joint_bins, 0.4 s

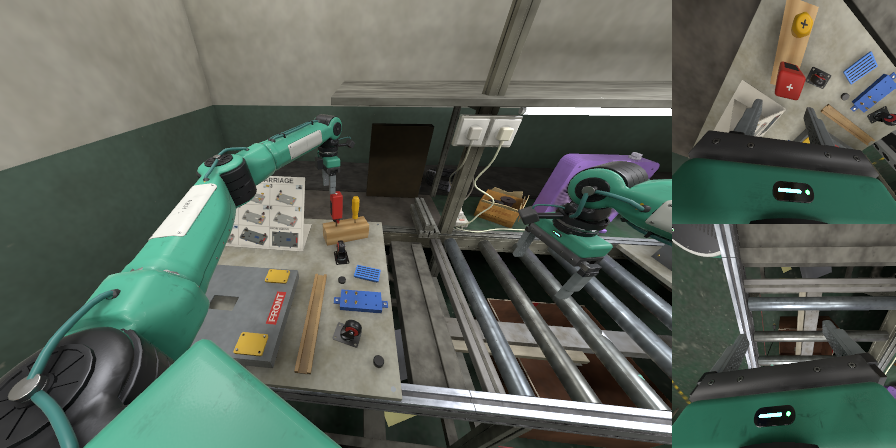R joints 102 34 -97 87 -81 91 -72, 638 -182 264, 0 -1 -100, 82 58 0, 110. L joints 94 38 -86 46 88 -97 -31, 755 442 260, -1 -1 -100, -62 -78 1, 62. Torso joints 614. Base. Camera 118 31 644, 69 41 -59, 51 -86 -1

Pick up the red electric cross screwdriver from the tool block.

128 128 128 128 128 128 128 255 128 118 129 118 126 129 117 145 128 128 128 128
